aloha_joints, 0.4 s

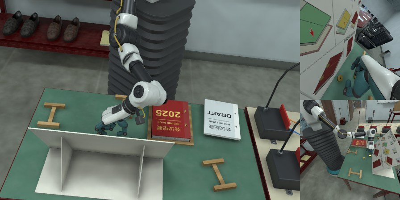R joints 25 34 55 -2 -101 114, 353 -617 72, 0 0 -100, -70 -71 0, 21, tips 16 22 106, 17 72 108, 6 44 74, -10 40 66, -22 39 60. Torso joints 430. Base. Camera 942 -1206 991, -45 60 -66, 74 67 11
[0.430, 0.601, 0.958, -0.042, -1.754, 1.991, 0.22, 0.016, 0.022, 0.106, 0.017, 0.072, 0.108, 0.006, 0.044, 0.074, -0.010, 0.040, 0.066, -0.022, 0.039, 0.060, 0.430, 0.000, 0.000, 0.000]

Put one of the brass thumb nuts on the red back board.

[0.453, 0.571, 0.858, -0.072, -1.673, 2.004, 0.22, 0.016, 0.022, 0.106, 0.016, 0.072, 0.108, 0.006, 0.044, 0.073, -0.010, 0.040, 0.065, -0.021, 0.039, 0.059, 0.430, 0.000, 0.000, 0.000]
